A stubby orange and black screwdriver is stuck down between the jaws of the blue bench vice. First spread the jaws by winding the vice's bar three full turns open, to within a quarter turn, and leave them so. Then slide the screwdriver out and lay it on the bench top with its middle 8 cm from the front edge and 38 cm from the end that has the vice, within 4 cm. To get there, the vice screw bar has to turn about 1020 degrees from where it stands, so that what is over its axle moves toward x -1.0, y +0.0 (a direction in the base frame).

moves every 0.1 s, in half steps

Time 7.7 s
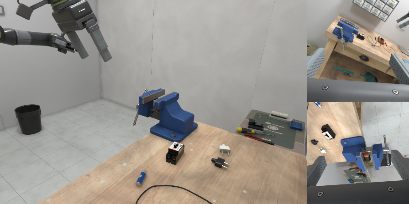C521 R463525384536590524432508573110e453448304 L406536509576512436445460427110e320517486

R498496497 L497498499
R498502497e500508500 L497504499
R496514498e498526497 L496516498e504514502
R496530498e498546497 L496530498e504530502
R497542499e494576490 L497544499e505536504
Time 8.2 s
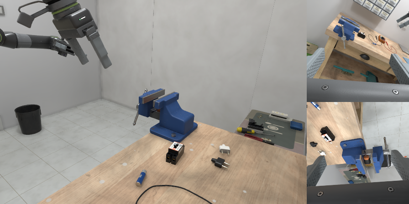C521 R463531384536590523432509573110e453452304 L405541509576512436445459427110e320521486

R499552498e487602482 L497552499e508536505
R498546497e492574491 L497544499e507536503
R496538498e498552497 L496538498e504536502
R496534498e501542502 L497536499e504536502
R497536499e501540502 L497538499e504536502
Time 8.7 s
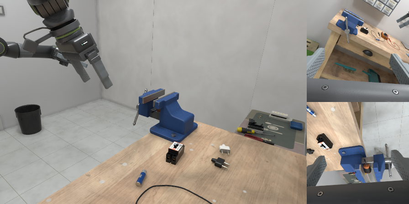C521 R463543384536590524432509573110e451470301 L405553509576512436445459427110e320532486

R497530499e509508511 L497530499e501538502
R498516497e515476519 L497516499e501530502
hold
R496496498
hold
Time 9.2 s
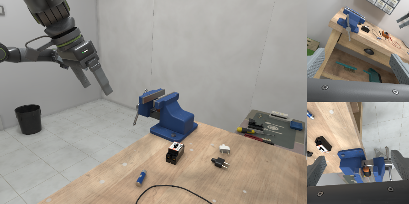C521 R463547384536590524432508573110e453469304 L405557510576512436445460427110e320538487

hold
R499498498502500499460
R501502502506506498460
R506506506511512498460
R509512511518518498460 L496498498
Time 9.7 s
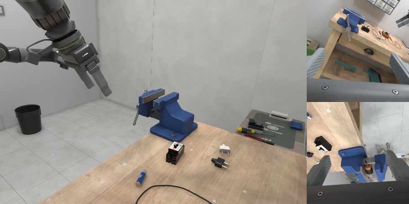C521 R464548385539588527437505577086e451475302 L406557510576512436445459427110e320538487

R512518516522522498460
R515522519526526496460
R516522521525526494460
R515522524523528495460
R515524524523528495460
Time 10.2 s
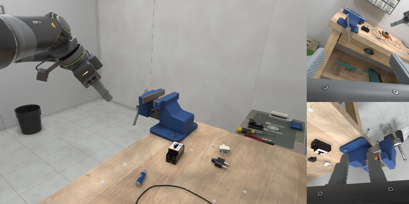C521 R469555391549580535458487590023e439508298 L405557509576512436445459427110e320538486

R513524525523528495470
R513522525523528495500
R512522526521530496500
R512524526521530496500
R511524529520530494500
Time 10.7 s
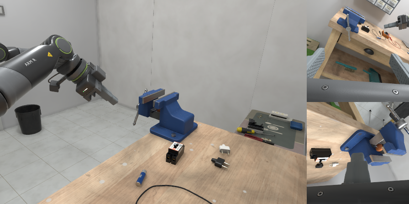C521 R473562398562570535483469593000e421537309 L405557509576512436445459427110e320538486

R511522529520530494500
R511522529520530494500
R509522530518530495500
R508522531518532495500
R506524532518532495500
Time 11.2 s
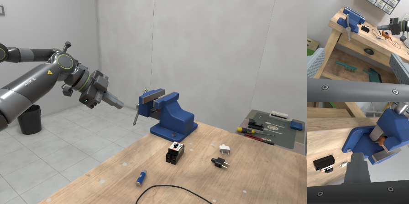C521 R476568407574562527508452588000e404555329 L405557509576512436445459427110e320538486

R504524533517530494500
R504524533517532494500
R503526534516532495500
R500526533516532495500
R500526533516532495500
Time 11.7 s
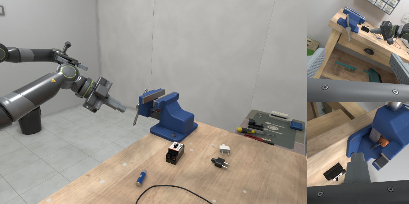C521 R478576417583555512530439573000e390562350 L405557510576512436445459427110e320538486

R500524533516532495500
R498524534516532495500
R496526535516532492500
R496526535516532492500
R495526536516532492500
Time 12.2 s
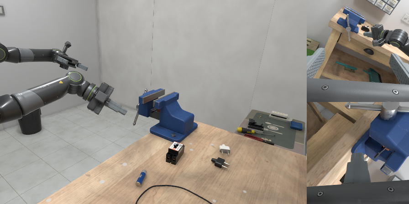C521 R477583427587549494545427551000e386562369 L405557510576512436445459427110e320538486

R495524536516530492500
R496522535515528490500
R496518527512522493500
R496512517508516495500
R498506508
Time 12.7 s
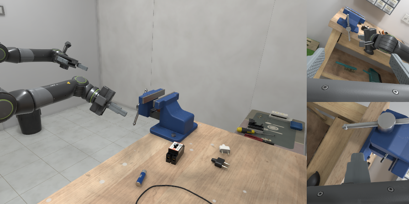C521 R476589435588544481548419533000e388560383 L405557510576512436445459427110e320538486

hold
R499498498501500502500
hold
hold
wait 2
R500498496
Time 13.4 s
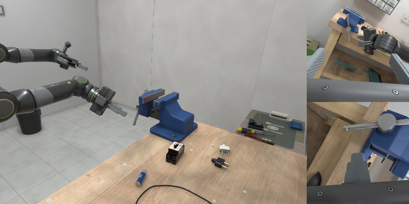C521 R476589435587545481549419532000e389560383 L405557510576512436445459427110e320538486

hold
hold
R499498498
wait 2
R531520516
R561540532
R554538530
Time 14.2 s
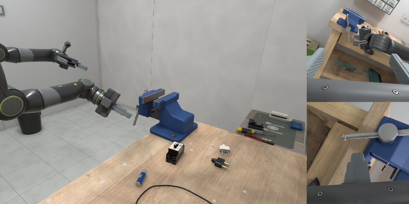C521 R483593438587545481549419533000e397558387 L405557509576512436445460427110e320538486

R527524521502500499500
R516516521
R520514532
R536510553
R549498570
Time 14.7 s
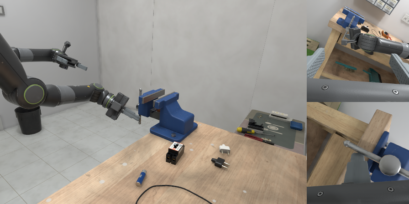C521 R490598446588544480548418532000e407552397 L405556509576512436445460427110e320538486

R556470581501498502500
R550440575 L503500501
R528410544
R507390512
R478400469
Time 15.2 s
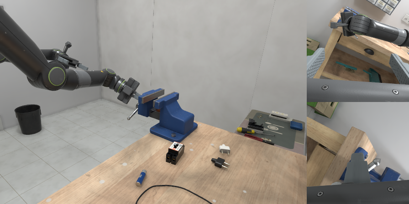C521 R499583460587545480549419532000e415545407 L406557510576512436445459427110e320539486

R455424436 L496496493
R439462415
R434498404
R443540413
R454576432
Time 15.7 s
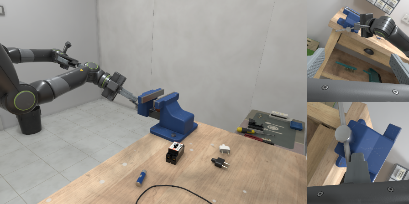C521 R485577442588544482548418532000e398557389 L405557510576512436445460427110e319539486

R481598474
R507610515
R535584551
R552550574
R559506586 L503500501
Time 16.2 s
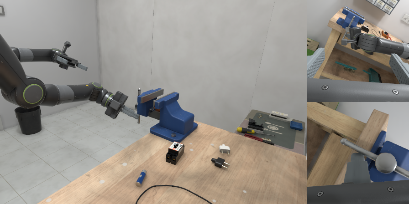C521 R490597447588542480547418532000e407552398 L405556509576512436445460427110e320538486

R558470588 L501500502
R543428568
R521394534
R496390490 L497496492
R470408453
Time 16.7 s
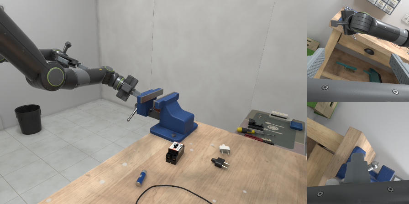C521 R497581461587545481549419532000e414545407 L405557510576512436445459427110e319539486

R449442428
R439474411 L497496495
R437516408 L497496495
R444554415
R464584447
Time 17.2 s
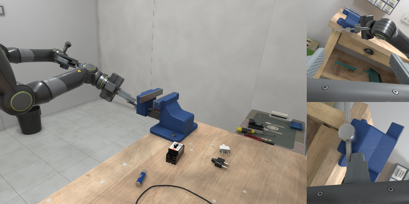C521 R483578442588544483547418531000e396558389 L405557510576512436445460427110e319539486

R490608488 L499500498
R519602526
R543576556
R560534573 L504500500
R565494584
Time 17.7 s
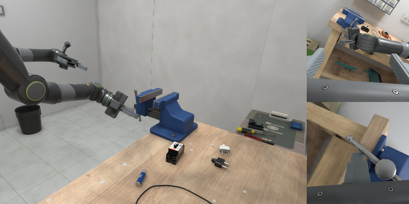C521 R489598450588544480548418532000e408550401 L405557509576512436445460427110e320538486

R558452580
R535410556 L497496499
R512390523
R487394482
R463422445
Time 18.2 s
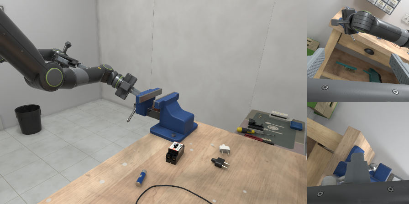C521 R495579461587545481549419532000e412546406 L405557510576512436445459427110e319539486

R445454421
R438484409
R437526408
R446558418
R465576449
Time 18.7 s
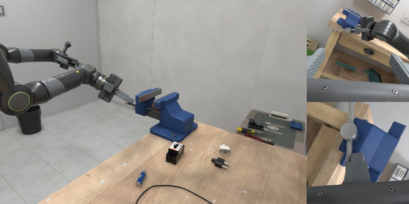C521 R482579443588544483547418531000e395558389 L405557509576512436445460427110e319539486

R481578474 L499500498
R495550489
hold
R499500498
L498496497
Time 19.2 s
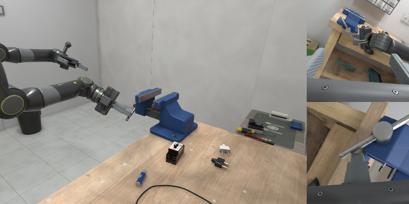C521 R480590439588544481548419532000e393558387 L405557510576512436445459427110e320538486

hold
hold
R501492487506504506500
R506484475514508510500
R510478463519514514500 L499498498
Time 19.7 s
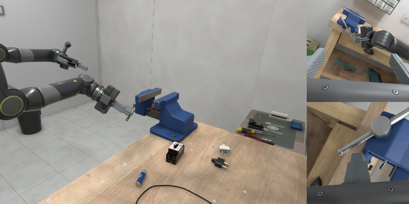C521 R480588437585549480553419527000e394559385 L405557510576512436445459427110e320539486

R508476457522516517518
R509474454526516519500
R510474456527518521500
R513472461527518521500
R514472465527516521500
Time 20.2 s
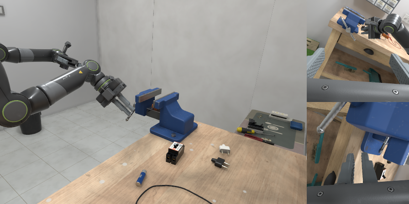C521 R483582426571568482569427498018e404560376 L405557510576512436445460427110e320538486

R516470469527514521500
R516468473527514521500
R518466477527514521500
R520462480527514521500
R523460483528514522500
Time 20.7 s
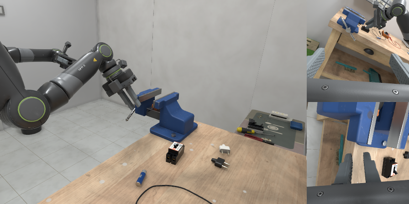C521 R488573419555583493579446472018e424554363 L405557510576512436445459427110e320538486

R523458488527512523500
R522458493527512523500
R520462502527514523500
R519470507527514523500
R517474513528512522500
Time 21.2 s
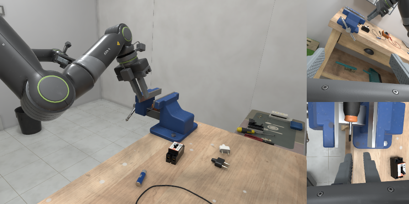C521 R495563418536593510583474451018e445540352 L405557509576512436445459427110e320538486

R515484516526512522500
R512496519525510520500
R507502519521508518500
R504504514515508512500
R500502507508504505500
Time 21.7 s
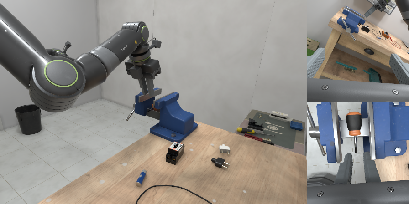C521 R498562423521594526580499440018e451533348 L406557509576512436445459427110e320538486

hold
hold
R499498498500500500500
R499498498
R497508502
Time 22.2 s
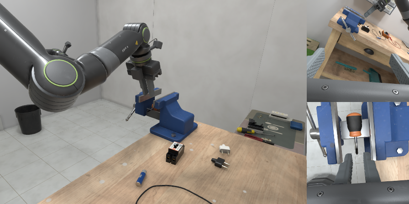C521 R499563423520594527580500440018e451533348 L405557509576512436445459427110e320538486

R497526507500498500500
R500540512
R504548514
R506546513
R505538511
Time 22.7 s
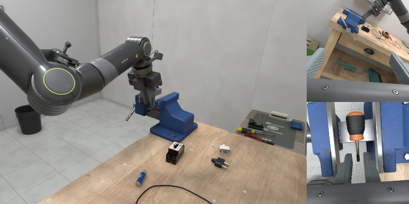C521 R500574426520594527580500441018e447538353 L405557510576512436445459427110e320538486

R504530510
R503524505
R502516503
R500512504
R499506503
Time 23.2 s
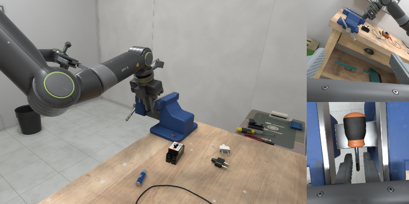C521 R501580428520594527580500441018e445540356 L405557509576512436445460427110e320538486

hold
hold
R497498499500500500482
hold
hold
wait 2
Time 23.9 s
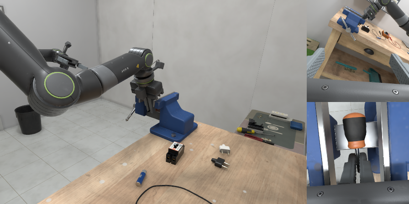C521 R501581428520594527580500441005e445540356 L405557509576512436445459427110e320538486

hold
R497496499
R496490498
R496480498
R495470496
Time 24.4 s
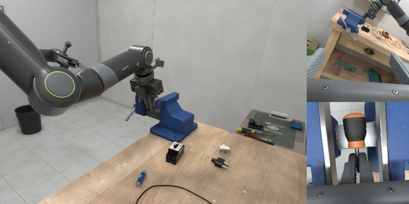C521 R501578428520594527580500441005e446540356 L406557509576512436445459427110e320538486

R495466496
R496476498
hold
hold
R497498499
R497498499502500499500
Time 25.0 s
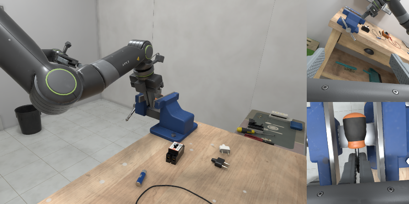C521 R501575428520594527580500441005e447538355 L406557510576512436445459427110e320538486

hold
R490494488
R474490469
R457486447
R444482427
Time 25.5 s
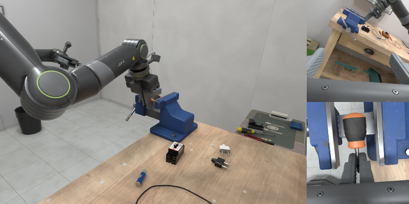C521 R496573422520594528580500440005e446538346 L406557510576512436445459427110e320538486

R441484419500508500500
R449492419498520501500
R460500421499530503500 L497498499
R471508424499536503500
R481518425499538503500
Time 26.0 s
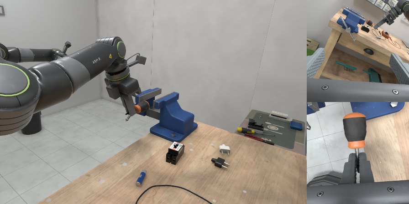C521 R484573400525594522566500425005e441531321 L405557509576512436445459427110e320538486

R487524423498538501500
R491526423498536501500
R491526423498536501500
R492530424498538501500
R497534428498538501500
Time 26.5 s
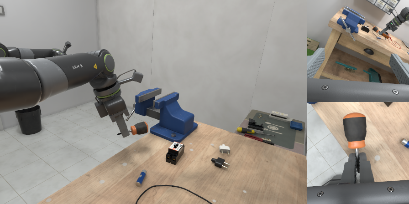C521 R482581379529595511536500407005e436523306 L405557509576512436445460427110e320538486

R500540441498534501500
R502542458498530501500
R505538478500522500500
R508530490500514500500
R505522497500508500500
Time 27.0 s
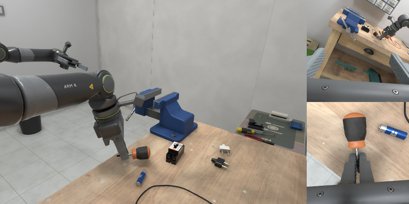C521 R484592369530595504512500401005e430527305 L406557509576512436445459427110e320538486

R502518499
R502514499
R502510499
R500504500
hold
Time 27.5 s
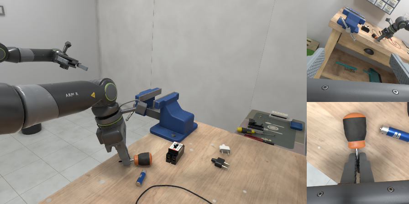C521 R485596369530595503511500401005e429530307 L406557509576512436445459427110e320538486

hold
hold
hold
R497496499
R496496500
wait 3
R497498499500502500519
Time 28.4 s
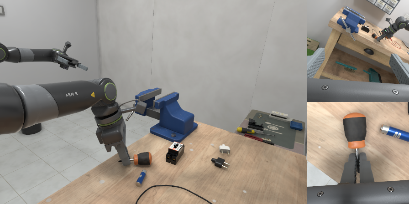C521 R485595369530595503510500401005e429530307 L405557509576512436445459427110e320538486

hold
hold
hold
hold
hold
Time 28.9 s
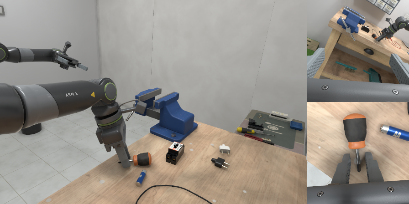C521 R485595369530595503510500400024e429530307 L405557509576512436445459427110e320538486

R494486499
R489468498
R485448498500498500540
R477432498500500500540
R477430498500500500540
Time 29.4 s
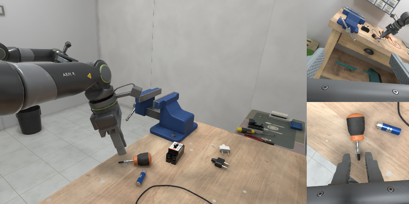C521 R481583369530595503510500400024e433521302 L406557509576512436445459427110e320538486

R479440497500500500540
R485458498500500500540
R492480498500500500540
R497494499500500500540
R498498501500500500540
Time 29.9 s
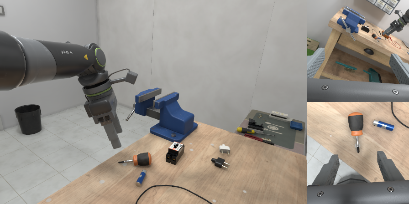C521 R479576368530595503510500401064e438511299 L406557509576512436445459427110e320538486

R498498501500500500540
R497498499500500500540
R497498499500500500539
hold
hold
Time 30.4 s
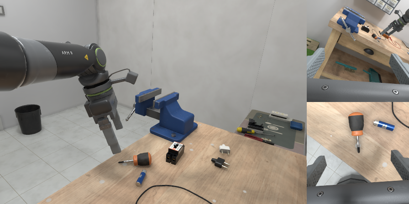C521 R479576369530595503510500400110e438511299 L405557509576512436445460427110e320538486

hold
hold
hold
hold
hold
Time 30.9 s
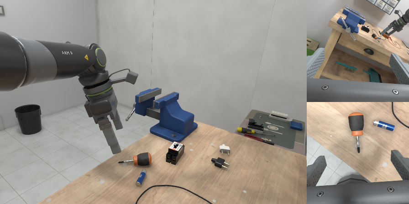C521 R479576369530595503510500400110e438511299 L405557509576512436445459427110e320538486

hold
hold
hold
hold
hold
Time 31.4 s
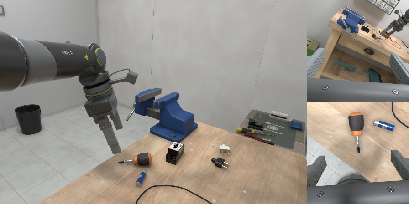C521 R479576369530595503510500400110e438511299 L405557509576512436445459427110e320538486

done
